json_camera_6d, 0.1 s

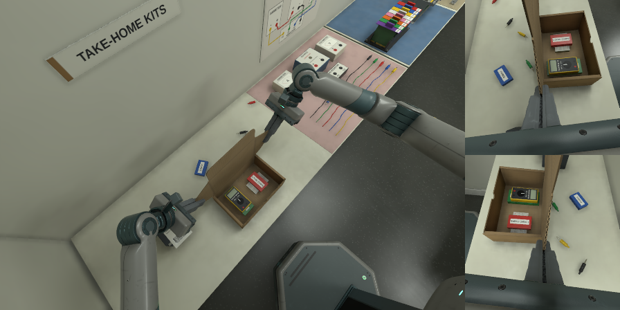R 126 -64 808, -38 69 62, -65 -67 35, 2. L -112 160 717, 41 -4 91, 76 57 -31, 2. Base. Camera 867, -5 -42 -90
{"right": {"position": [0.126, -0.064, 0.808], "rotation": [-0.658, 0.266, -0.704, -0.650, -0.673, 0.353], "gripper": 0.002}, "left": {"position": [-0.112, 0.160, 0.717], "rotation": [0.509, -0.818, -0.267, 0.758, 0.573, -0.311], "gripper": 0.002}, "base": [0.000, 0.000, 0.000]}

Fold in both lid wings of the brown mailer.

{"right": {"position": [0.134, -0.054, 0.803], "rotation": [-0.753, 0.144, -0.642, -0.486, -0.780, 0.395], "gripper": 0.000}, "left": {"position": [-0.102, 0.166, 0.713], "rotation": [0.373, -0.901, -0.220, 0.872, 0.422, -0.247], "gripper": 0.000}, "base": [0.000, 0.000, 0.000]}
